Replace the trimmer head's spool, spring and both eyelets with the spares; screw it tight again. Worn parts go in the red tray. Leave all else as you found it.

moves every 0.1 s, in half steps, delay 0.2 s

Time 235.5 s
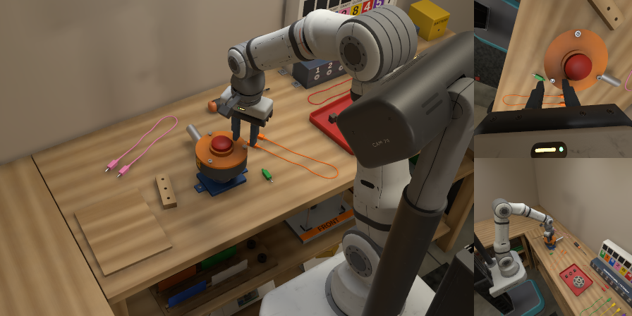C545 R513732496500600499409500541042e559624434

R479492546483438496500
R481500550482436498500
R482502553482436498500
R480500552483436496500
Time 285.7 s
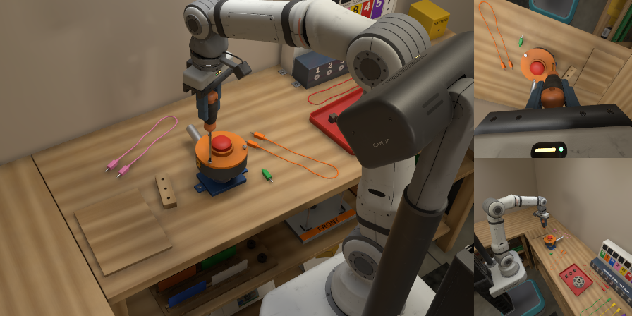C545 R493703483500600500426500432031e561622424

R498508503501620503500
R499508502502620501500
R499508502502622501500
R499508502502622501500
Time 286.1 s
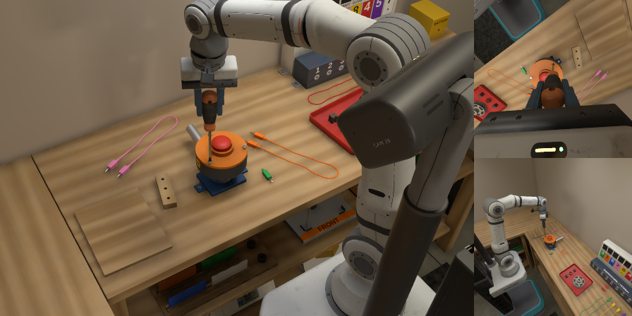C545 R493703483501600500401501512031e561622424

R499508502501620503500
R499508502502620501500
R500508500502618501500
R500508500502606501500
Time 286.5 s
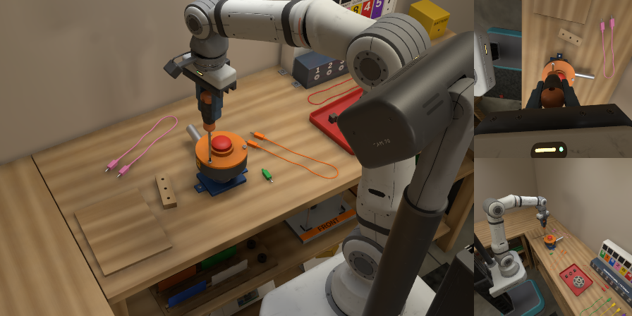C545 R493703483500600500445501584031e561622424

R500508500502566501500
R499508502500526500500
hold
hold
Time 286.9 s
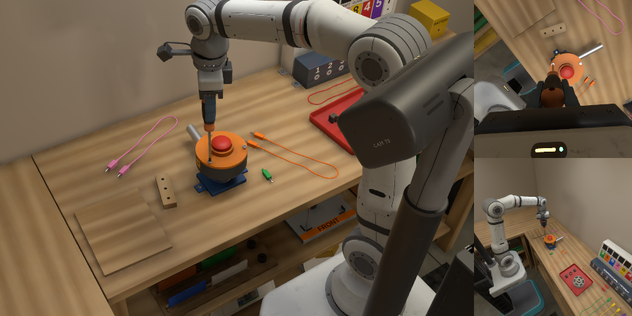C545 R493703483500600500492500600031e561622424

R500500500502502501500
R500494500502494501500
R500490500502456501500
R500490500500416500500
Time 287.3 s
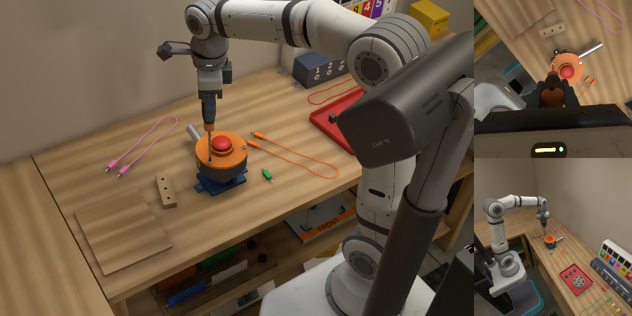C545 R493702483500600500487500599031e561622424

R500494500501392498500
R499498502501384498500
R500500500500382500500
R500500500500382500500
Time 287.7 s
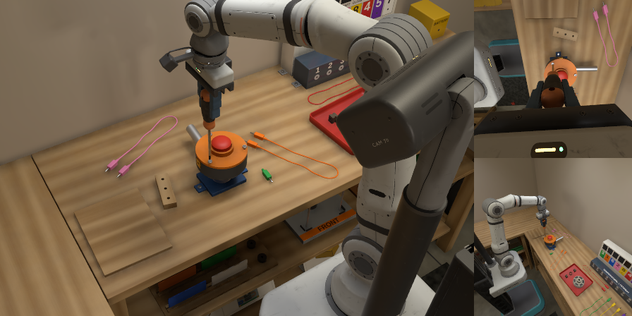C545 R493701483500600500427500569031e562621424

R499500502500382500500
R500498500501382498500
R500500500501382498500
R498500499501382498500
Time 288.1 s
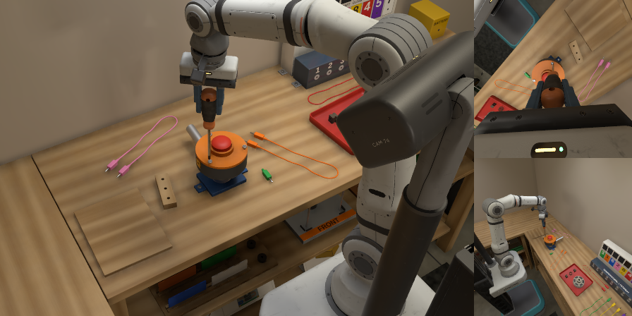C545 R493701483500600500402500479031e562621424

R498500499499382497500
R500498500499382497500
R501498498500382500500
R501500498500382500500
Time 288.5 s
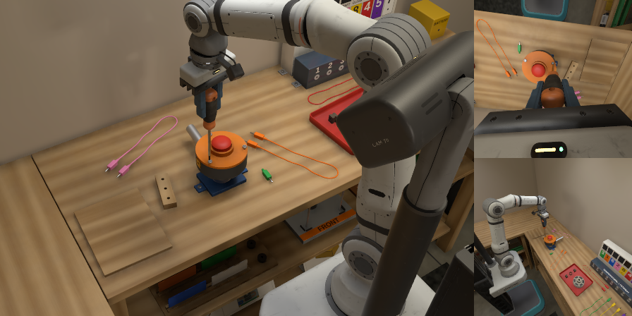C545 R493701483501600500444500417031e561622424

R501500498500382500500
R500500500500380500500
R500498500501380498500
R503498499501382498500
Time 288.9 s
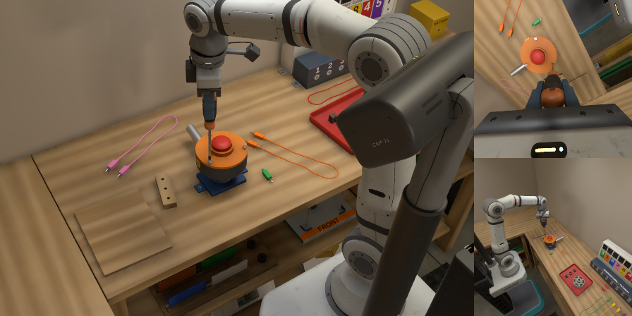C545 R493701483500600500527500404031e561621424

R501500498500382500500
R502500501500382500500
R502502501500386500500
R500504500500396500500
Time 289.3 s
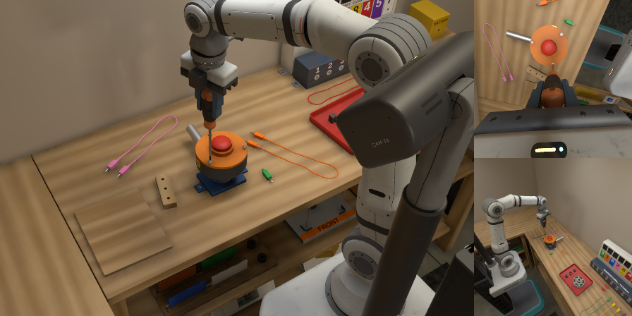C545 R493701483500600500591500459031e562621424

R500508500500434500500
R500512500500482500500
R501508498500540500500
R500506500500586500500
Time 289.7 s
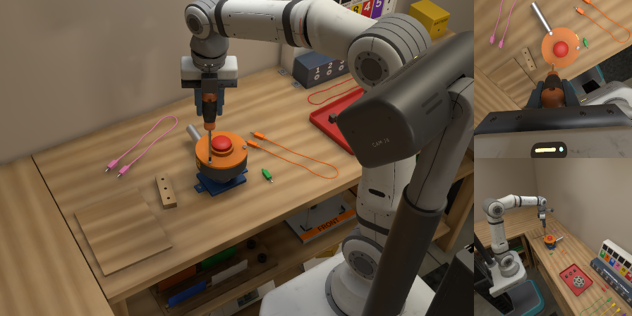C545 R493703483500600500600500502031e561621424

R500506500500610500500
R498506499500618500500
R498506499500620500500
R499506502499622502500
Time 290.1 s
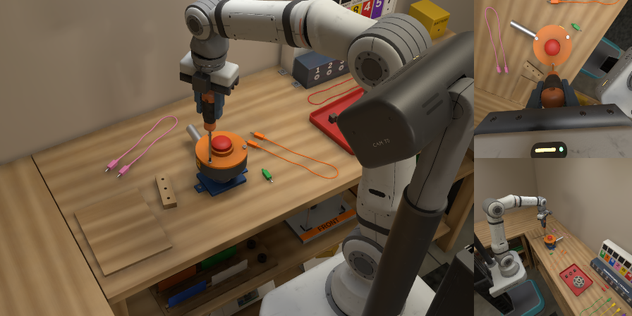C545 R493703483500600500572500431031e561621424

R499506502499622502500
R499506502499620502500
R497506501499620502500
R499506502499620502500
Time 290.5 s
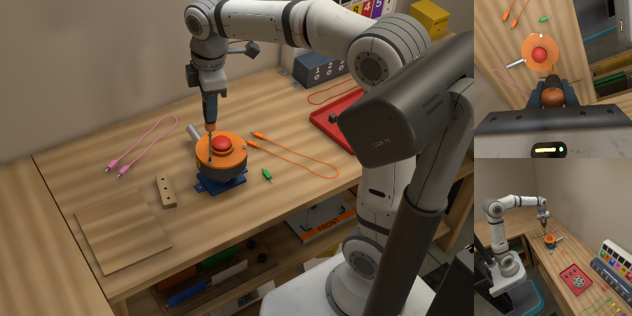C545 R493703483500600500505500400031e561622424

R499506502501620503500
R499506502501622503500
R499506502501622503500
R499506502501620503500
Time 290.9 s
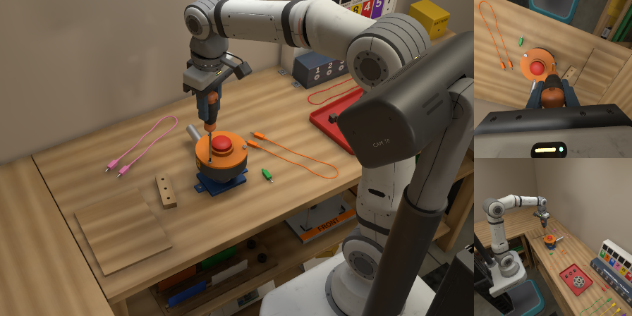C545 R493703483500600500427500432031e561622424

R499506502502620501500
R499506502502622501500
R499506502502622501500
R499506502501620503500
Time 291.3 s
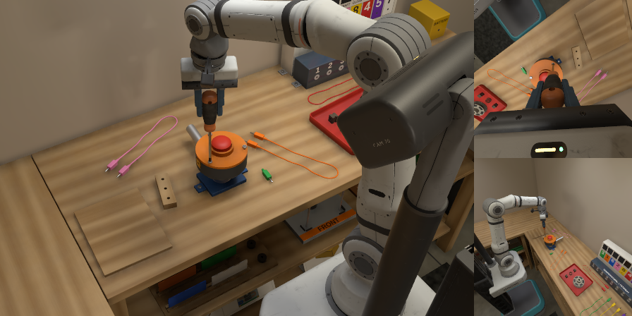C545 R493703483501600500401501512031e561622424

R500506500501620503500
R500506500502620501500
R500506500502618501500
R500506500500606500500
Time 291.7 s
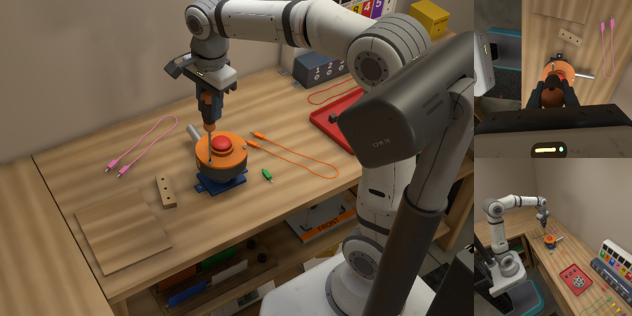C545 R494703483500600500445500584031e561622424

R499506502500568500500
hold
R500506500
R500506500502502501500
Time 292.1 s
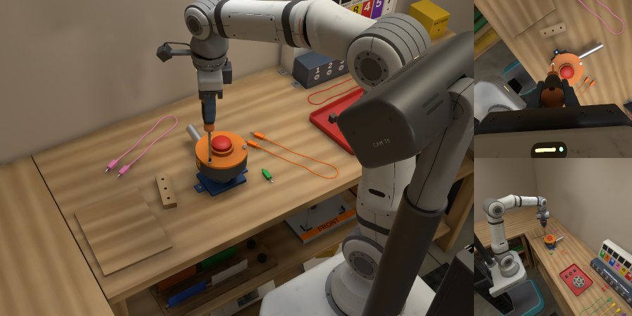C545 R493703483500600500492500600031e561622424

hold
hold
R501500503
R502494501500494500500
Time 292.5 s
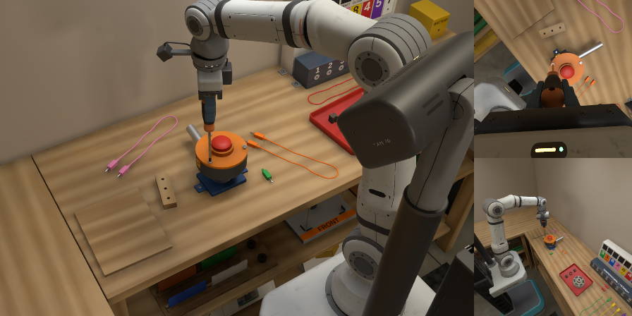C545 R494703483500600500493500600031e561621424

R502492501500456500500
R500492500502414501500
R499496502500392500500
R500498500501386498500
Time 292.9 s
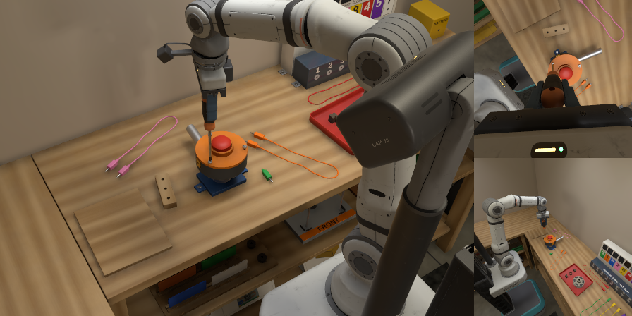C545 R494702483500600500462500592031e562621424

R500500500501382498500
R498498499500382500500
R499498502500382500500
R499500502501382498500
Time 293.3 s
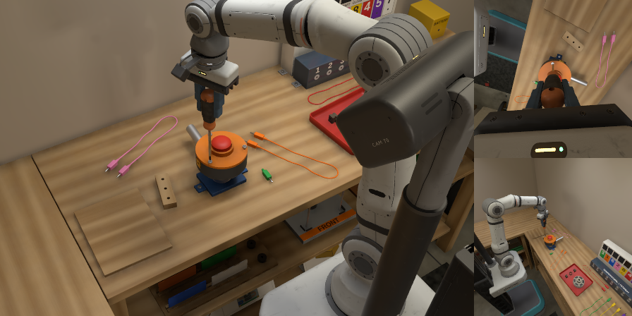C545 R493701483500600500402500522031e562621424

R500500500501382498500
R499500497501382498500
R500498500501382498500
R500498500499380497500
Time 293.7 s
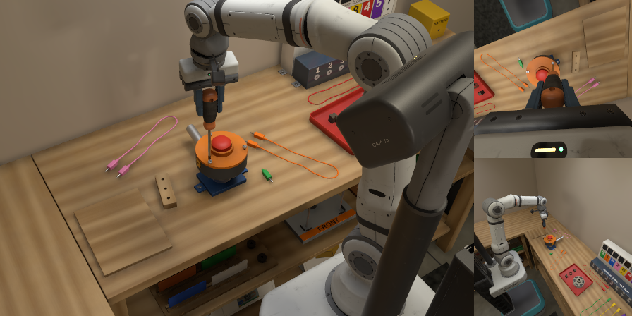C545 R493702483500600500414500449031e562621424

R500500500498380499500
R500500500500382500500
R501500498500382500500
R501498498501382498500
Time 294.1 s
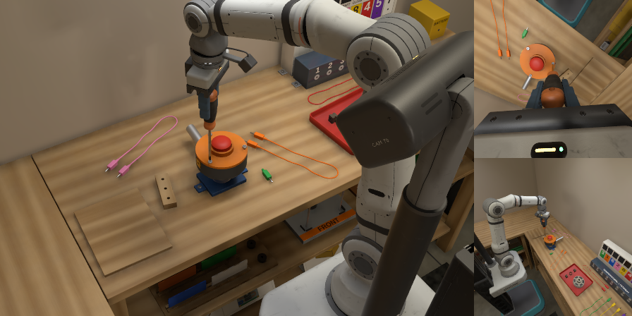C545 R493702483500600500484500401031e561621424

R500500500501382498500
R500500500500382500500
R501498498500382500500
R501498498500382500500
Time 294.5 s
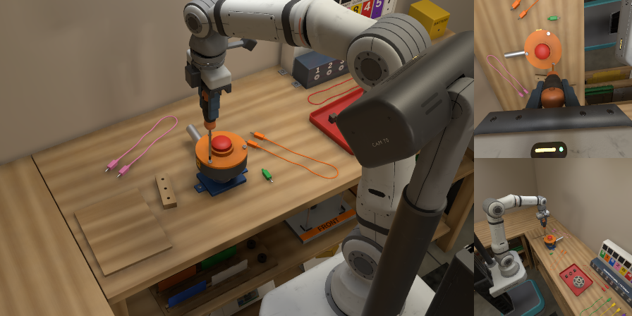C545 R493702483500600500565500424031e561621424

R500502500500384500500
R502506501500396500500
R502510501500436500500
R501510498500484500500
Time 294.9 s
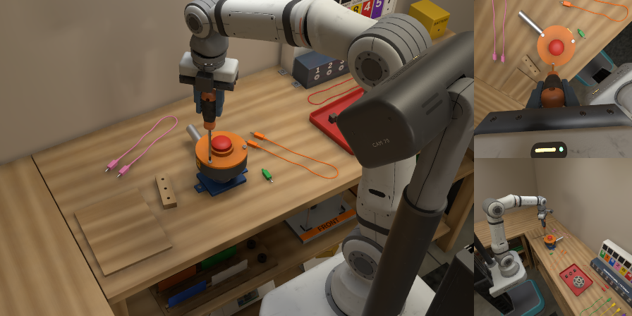C545 R493702483500600500600500496031e561621424

R500508500502540501500
R500508500500584500500
R497508501500610500500
R497508501500618500500
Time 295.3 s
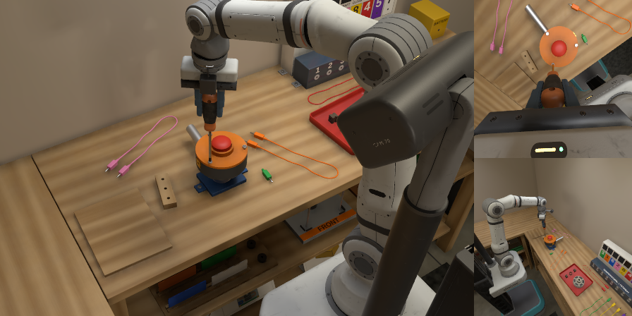C545 R494703483500600500597500477031e561621424

R499508502500620500500
R499508502499620502500
R499508502501622503500
R499508502502622501500
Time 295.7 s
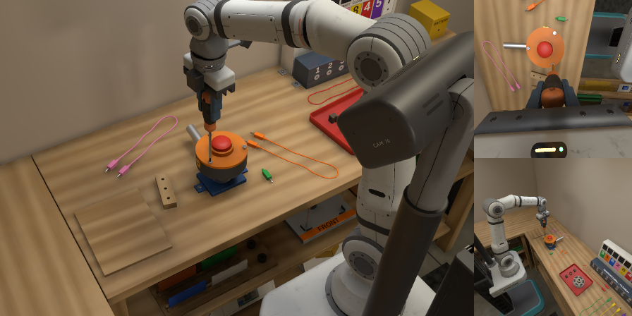C545 R493703483500600500546500411031e561622424

R499508502500620500500
R499508502499620502500
R499508502501622503500
R499508502502622501500
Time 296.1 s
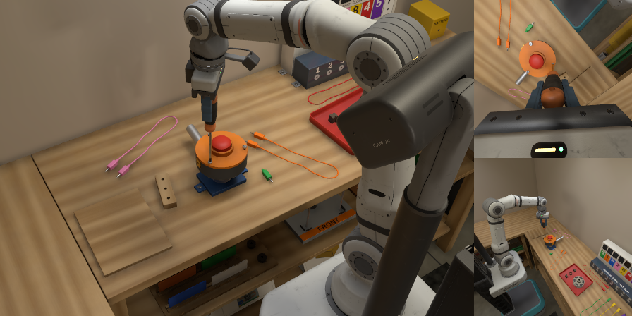C545 R493703483500600500462500407031e561622424

R499508502500620500500
R499508502502620501500
R501508503502622501500
R501508503502622501500
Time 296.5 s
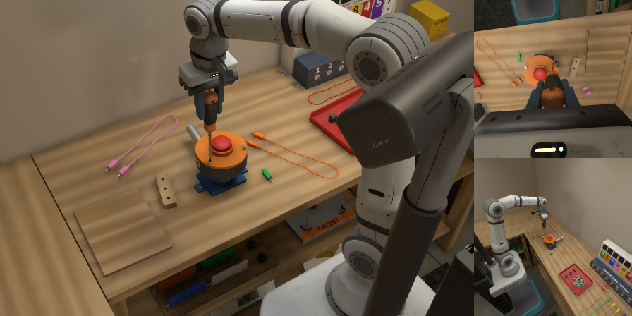C545 R493703483500600500405500469031e561622424

R501508503501620503500
R502508501502620501500
R500508500502622501500
R500508500500620500500
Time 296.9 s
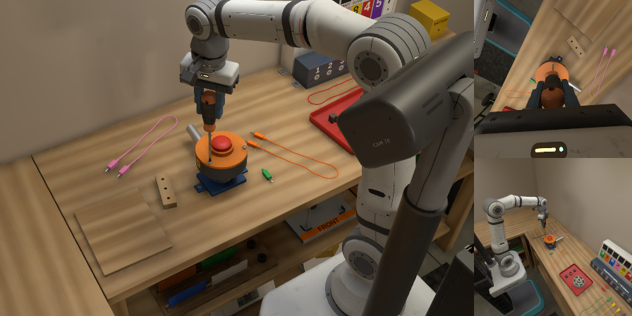C545 R494703483500600500415500553031e561622424

R500508500500616500500
R500508500500606500500
R500508500500568500500
R500508500500528500500
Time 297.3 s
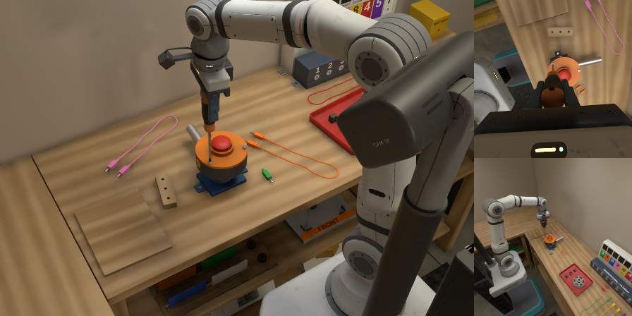C545 R494703483500600500481500598031e561621424

hold
hold
R500500500
R500494500500494500500
R499492502501456498500
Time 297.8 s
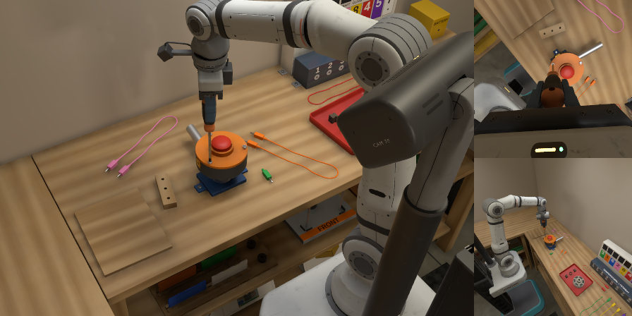C545 R494703483500600500492500600031e561621424

R500492500501416498500
R498496499500392500500
R500498500500384500500
R500498500500382500500
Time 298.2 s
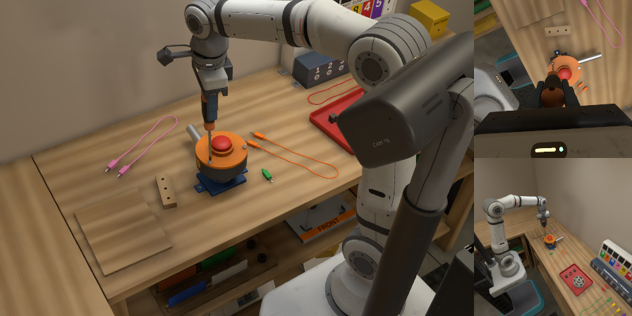C545 R493702483500600500453500588031e562621424

R499500502500382500500
R499500502501382498500
R500500500501382498500
R499498497501382498500
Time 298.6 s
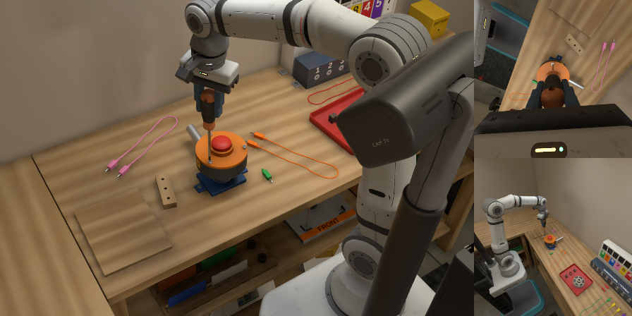C545 R493702483500600500402500522031e561621424

R500498500500382500500
R500500500500382500500
R500500500501382498500
R501500498501380498500
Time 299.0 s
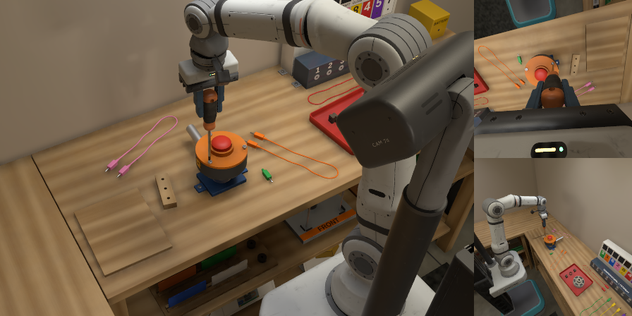C545 R493702483500600500420500440031e562621424

R501498498501380498500
R500498500501382498500
R500500500501382498500
R500500500500382500500
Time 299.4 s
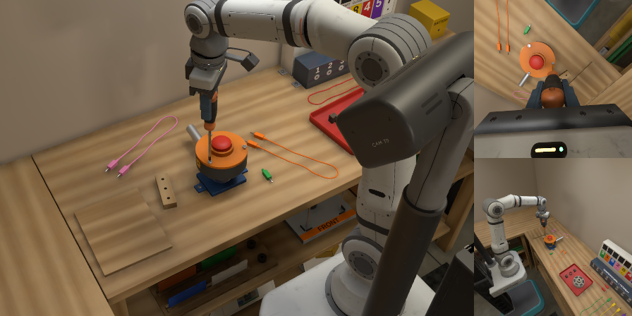C545 R493702483500600500506500400031e562621424

R501500498500382500500
R501498498501382498500
R500500500501382498500
R502502501500386500500
